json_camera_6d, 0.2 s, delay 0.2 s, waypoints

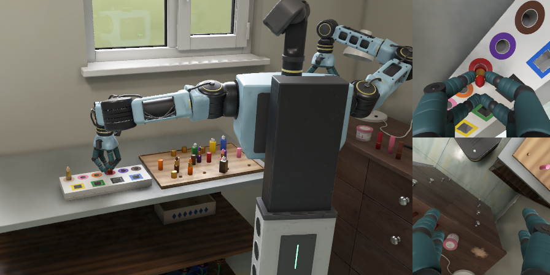R 445 -200 1732, -3 93 36, -88 -20 44, 112, tips 19 -66 131, 19 66 131, -19 66 131, -19 -66 131. L -366 111 1637, -3 93 36, 91 17 -37, 8, tips 19 11 130, 19 -13 131, -19 -6 128, -19 4 128. Base. Camera 1552, 3 -93 -36
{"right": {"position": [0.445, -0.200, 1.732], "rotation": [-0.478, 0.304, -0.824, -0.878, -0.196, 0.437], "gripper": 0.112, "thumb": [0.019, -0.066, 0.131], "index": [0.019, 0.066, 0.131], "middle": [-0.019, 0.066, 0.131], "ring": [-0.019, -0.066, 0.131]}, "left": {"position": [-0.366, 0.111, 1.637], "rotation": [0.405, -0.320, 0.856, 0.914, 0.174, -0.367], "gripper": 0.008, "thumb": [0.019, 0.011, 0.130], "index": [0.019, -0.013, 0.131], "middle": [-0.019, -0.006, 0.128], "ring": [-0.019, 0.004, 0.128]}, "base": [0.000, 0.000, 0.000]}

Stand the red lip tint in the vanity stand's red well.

{"right": {"position": [0.446, -0.200, 1.732], "rotation": [-0.474, 0.305, -0.826, -0.880, -0.195, 0.434], "gripper": 0.112, "thumb": [0.019, -0.066, 0.131], "index": [0.019, 0.066, 0.131], "middle": [-0.019, 0.066, 0.131], "ring": [-0.019, -0.066, 0.131]}, "left": {"position": [-0.365, 0.111, 1.638], "rotation": [0.405, -0.321, 0.856, 0.914, 0.175, -0.367], "gripper": 0.010, "thumb": [0.019, 0.013, 0.130], "index": [0.019, -0.016, 0.131], "middle": [-0.019, -0.008, 0.128], "ring": [-0.019, 0.007, 0.128]}, "base": [0.000, 0.000, 0.000]}
